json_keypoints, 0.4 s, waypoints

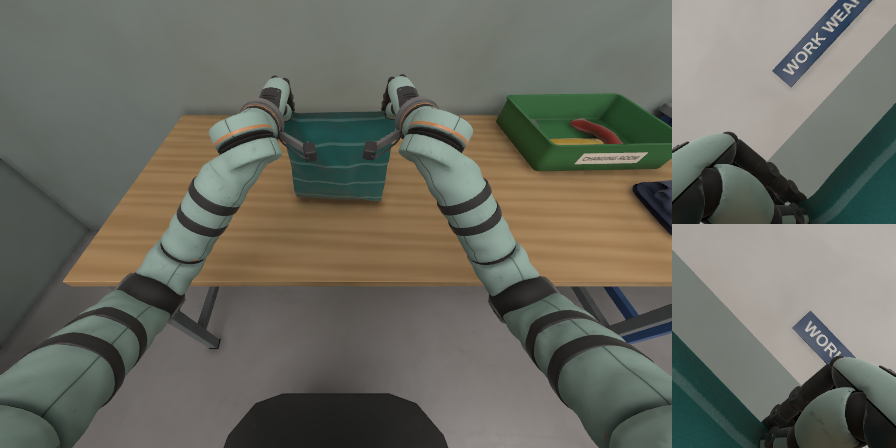R 636 -101 292, 72 6 -69, 69 5 72, 0, tips 12 31 106, 18 41 105, 4 43 106. L 634 92 291, 72 -4 -69, -69 4 -72, 0, tips 13 -31 105, 18 -42 105, 3 -38 105. Base. Head 0 43. Camera 153 0 541, 62 0 -79, 0 -100 0
{"right": {"points": [550.5, -108.4, 375.2, 629.6, -101.4, 284.6, 643.4, -100.3, 299.0], "thumb": [12.1, 30.5, 105.9], "index": [18.0, 41.4, 105.3], "middle": [4.0, 42.7, 106.2]}, "left": {"points": [547.8, 96.9, 374.2, 627.2, 92.1, 283.8, 641.0, 91.3, 298.2], "thumb": [13.2, -30.8, 105.2], "index": [18.3, -41.7, 105.4], "middle": [2.6, -38.0, 104.8]}, "base": [0.0, 0.0, 0.000], "head": [-0.001, 0.752]}

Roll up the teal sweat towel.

{"right": {"points": [511.5, -107.3, 345.7, 579.9, -101.9, 246.7, 595.6, -100.6, 259.7], "thumb": [15.8, 60.9, 92.7], "index": [15.5, 23.4, 96.3], "middle": [4.0, 33.1, 101.1]}, "left": {"points": [509.9, 95.2, 344.7, 578.5, 91.2, 245.9, 593.9, 90.3, 258.6], "thumb": [15.8, -58.3, 92.4], "index": [15.3, -23.4, 96.3], "middle": [4.2, -31.4, 100.9]}, "base": [-0.2, 0.0, 0.000]}
